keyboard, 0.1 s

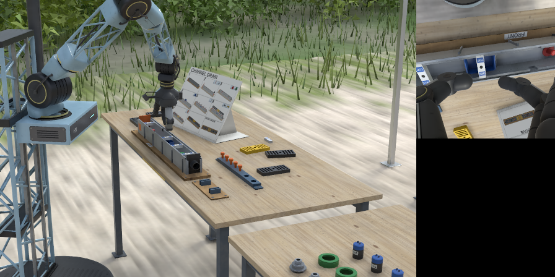R -178 807 2775, -4 99 11, -23 -12 97, 40, tips 0 -33 158, 30 122 159, 0 30 160, -30 125 157. Base. Camera 925, 0 30 96, 100 0 0

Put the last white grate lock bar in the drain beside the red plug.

> x1 B 7 0 -0.5
